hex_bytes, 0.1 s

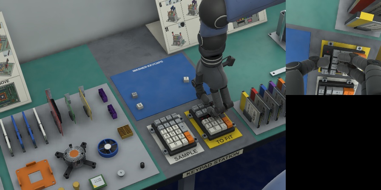R 168 1078 995, 3 100 -6, 51 -7 -86, 18, tips 0 -21 158, 15 19 160, -15 20 160. Camera 1964, -2 72 70, 100 3 0

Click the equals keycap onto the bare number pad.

8017FD7D1821800800E08800800800800800800800800800
